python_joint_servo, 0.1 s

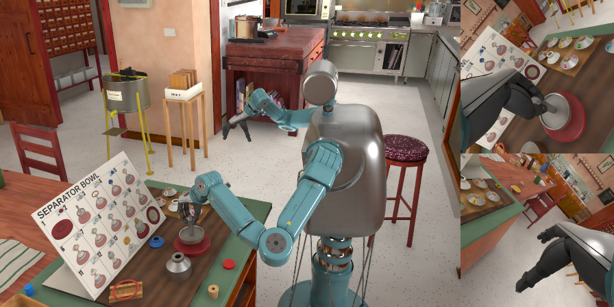R joints 63 43 -34 128 47 -109 52, 487 -219 1011, 0 0 -100, 100 0 0, 96, tips 15 -12 123, 21 106 124, 4 106 125. L joints 33 55 -13 116 59 -78 8, 505 319 923, 2 0 -100, -93 38 -2, 10, tips 15 -32 124, 21 -57 125, 3 -58 126. Torso joints 261. Base. Camera 54 1303 1697, 26 -86 -44, -96 -29 -1
right.servo_j([1.092, 0.751, -0.602, 2.235, 0.827, -1.897, 0.907])
right.gripper.move(0.096)
right.move_thumb(0.015, -0.012, 0.123)
right.move_index(0.021, 0.106, 0.124)
right.move_middle(0.004, 0.106, 0.125)
left.servo_j([0.583, 0.958, -0.229, 2.017, 1.033, -1.358, 0.147])
left.gripper.move(0.010)
left.move_thumb(0.015, -0.032, 0.124)
left.move_index(0.021, -0.057, 0.125)
left.move_middle(0.003, -0.058, 0.126)
torso.move(0.261)
base.move(0.000, 0.000, 0.000)

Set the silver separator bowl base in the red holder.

left.servo_j([0.578, 0.958, -0.230, 2.015, 1.030, -1.353, 0.146])
left.gripper.move(0.000)
left.move_thumb(0.019, -0.053, 0.117)
left.move_index(0.020, -0.043, 0.120)
left.move_middle(0.004, -0.051, 0.123)
